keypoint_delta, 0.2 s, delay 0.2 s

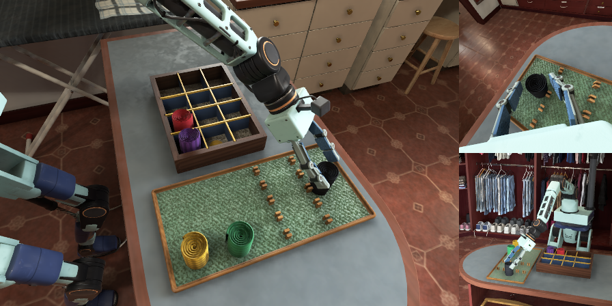R 231 485 329, 62 72 -33, -47 0 -88, 70. Base. Camera 567, 3 80 60, 100 -3 0

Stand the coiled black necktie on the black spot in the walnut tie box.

R500500500486499473515499527 B500500500
